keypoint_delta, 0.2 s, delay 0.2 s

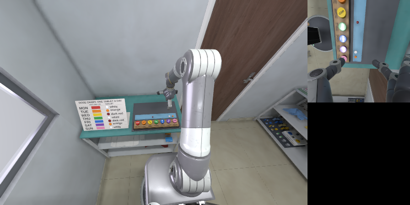R 127 706 601, 0 100 1, -7 -1 100, 79, tips 0 -53 176, 30 124 157, 0 50 178, -30 125 157. Base. Camera 921, 0 76 65, 100 0 0

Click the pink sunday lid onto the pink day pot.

done
